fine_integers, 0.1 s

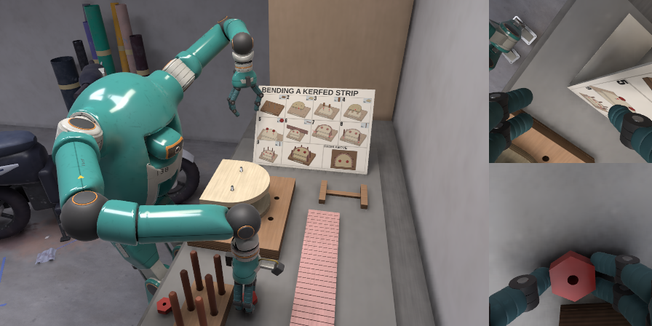R 568 -306 34, 0 0 -100, 17 -98 0, 29, tips 0 -23 145, 12 24 146, -12 23 146. L 300 291 226, 0 1 -100, 69 72 0, 62, tips 0 40 146, 12 -39 147, -12 -39 147. Base. Camera 815 -774 739, -38 76 -53, 91 42 -6
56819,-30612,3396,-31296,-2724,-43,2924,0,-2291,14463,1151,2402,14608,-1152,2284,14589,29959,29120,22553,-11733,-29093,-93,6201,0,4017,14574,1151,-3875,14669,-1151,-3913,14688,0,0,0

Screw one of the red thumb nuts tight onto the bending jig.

56818,-30613,4996,-31290,-2792,-43,1427,0,-213,13667,1151,619,14011,-1152,714,14077,29956,29123,22551,-11733,-29094,-93,6190,0,3990,14571,1152,-3908,14672,-1151,-3879,14685,-6,-1,0
